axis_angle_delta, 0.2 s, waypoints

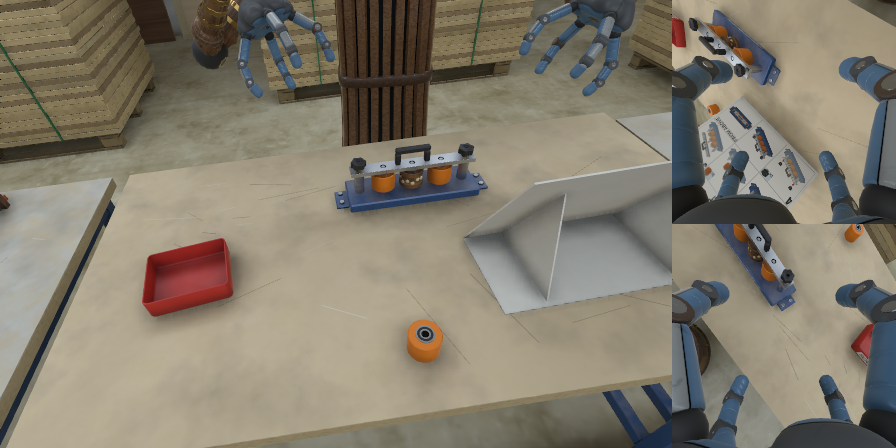R 576 -263 265, 48 40 -78, 42 -89 -20, 162, tips 0 -93 179, 89 0 179, 0 89 179, -89 0 179. L 562 338 225, 27 -54 -80, -94 4 -35, 162, tips 0 93 179, 89 0 179, 0 -89 179, -89 0 179. Base. Camera 1439 -127 612, -72 -6 -69, -1 100 -8

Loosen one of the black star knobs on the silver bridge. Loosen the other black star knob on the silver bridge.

right position: -0.4 3.2 -2.6; rotation: -0.71 0.16 0.68 16.9; gripper: 13.5; thumb: 0.0 1.2 0.0; index: -1.8 0.0 0.0; middle: 0.0 -1.8 0.0; ring: 1.8 0.0 0.0
left position: -0.8 -5.9 -1.5; rotation: 0.48 -0.33 -0.81 34.1; gripper: 13.4; thumb: 0.0 -1.2 0.0; index: -1.8 0.0 0.0; middle: 0.0 1.8 0.0; ring: 1.8 0.0 0.0
